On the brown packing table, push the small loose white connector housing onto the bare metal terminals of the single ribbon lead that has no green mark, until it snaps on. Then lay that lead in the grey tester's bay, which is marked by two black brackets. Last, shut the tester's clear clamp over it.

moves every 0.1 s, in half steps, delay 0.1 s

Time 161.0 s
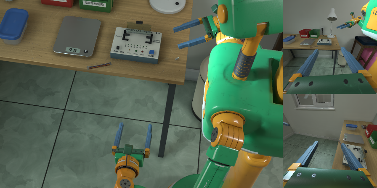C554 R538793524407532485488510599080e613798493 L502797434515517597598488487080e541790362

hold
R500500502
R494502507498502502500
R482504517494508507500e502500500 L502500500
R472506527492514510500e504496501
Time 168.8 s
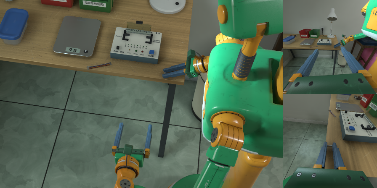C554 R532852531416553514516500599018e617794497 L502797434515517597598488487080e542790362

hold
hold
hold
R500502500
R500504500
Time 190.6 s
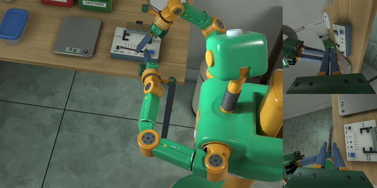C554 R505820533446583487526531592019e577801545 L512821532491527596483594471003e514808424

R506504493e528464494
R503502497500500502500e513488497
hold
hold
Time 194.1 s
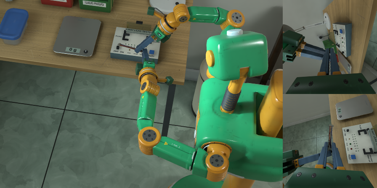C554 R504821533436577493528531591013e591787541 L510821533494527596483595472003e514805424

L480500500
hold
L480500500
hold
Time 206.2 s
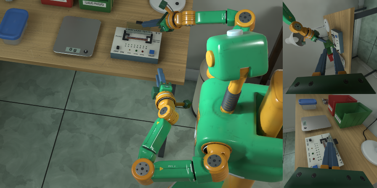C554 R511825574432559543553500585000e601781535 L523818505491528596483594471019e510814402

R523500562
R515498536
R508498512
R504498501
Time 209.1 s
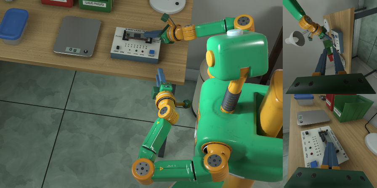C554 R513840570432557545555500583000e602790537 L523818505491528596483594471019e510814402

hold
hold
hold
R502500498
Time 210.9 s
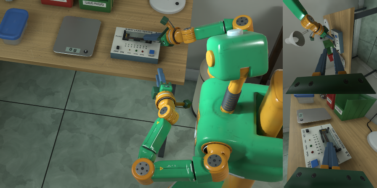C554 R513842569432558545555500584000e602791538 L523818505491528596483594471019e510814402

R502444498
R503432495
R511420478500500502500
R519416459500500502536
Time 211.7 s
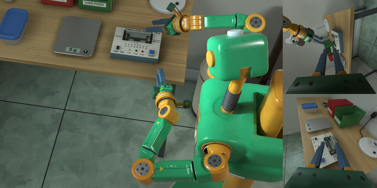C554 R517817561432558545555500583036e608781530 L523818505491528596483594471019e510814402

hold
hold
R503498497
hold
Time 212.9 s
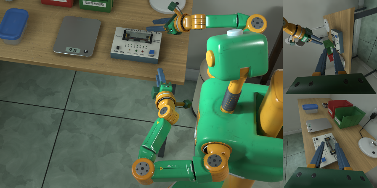C554 R517816560432558545555500583036e609781530 L523818505491528596483594471019e510814402

done
